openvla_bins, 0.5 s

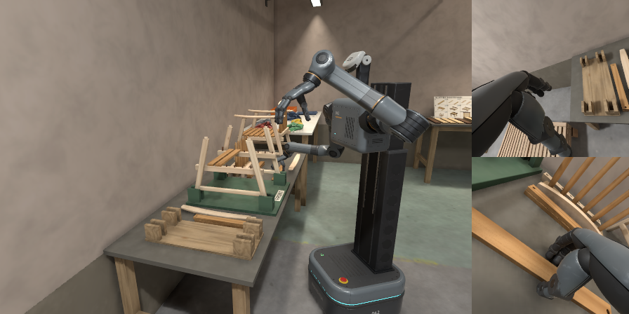R 327 110 2139, 4 96 27, -94 -6 33, 45, tips 16 16 124, 26 78 125, 6 78 125, -15 78 121. L 212 -142 1034, 4 96 27, 98 -9 18, 96, tips 17 13 122, 29 -106 123, 6 -107 125, -18 -107 121. Base. Camera 703, -4 -96 -27

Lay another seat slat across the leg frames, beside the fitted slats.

128 129 129 128 128 128 96 128 132 128 128 124 128 128 123 128 128 124 128 128 128 128 128 128 128 255 128 128 128 128 128 128 128 128 128 128 128 128 128 128 128
